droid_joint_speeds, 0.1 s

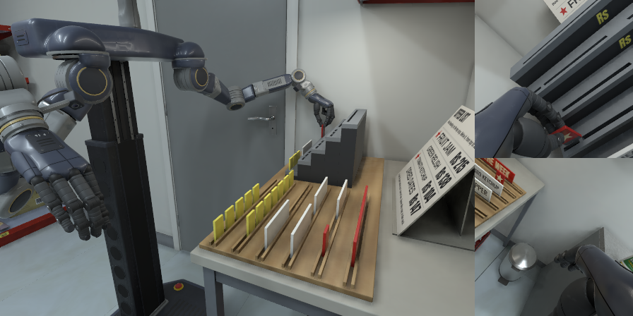R joints 105 45 -52 121 65 -101 -10, 320 -421 176, 0 0 -100, 100 0 0, 96, tips 15 -12 123, 21 106 124, 4 106 125, -13 107 122, -28 104 102. L joints 82 72 -62 62 81 -68 -31, 491 601 157, 8 0 -100, -100 1 -8, 1, tips 15 -38 124, 24 -53 125, 6 -55 125, -10 -43 56, -22 -42 51. Torso joints 616. Base. Camera 729 -638 378, -46 84 -29, 88 47 -3

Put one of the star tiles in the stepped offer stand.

[0.00, 0.00, 0.00, 0.00, 0.00, 0.00, 0.00, 0.00, 0.000, 0.000, 0.000, 0.000, 0.000, 0.000, 0.000, 0.000, 0.000, 0.000, 0.000, 0.000, 0.000, 0.000, 0.000, -0.07, 0.00, 0.03, -0.20, 0.00, 0.04, -0.13, 1.00, 0.000, 0.000, 0.000, 0.000, 0.000, 0.000, 0.000, 0.000, 0.000, 0.000, 0.000, 0.000, 0.000, 0.000, 0.000, 0.000, 0.000, 0.000, 0.00]
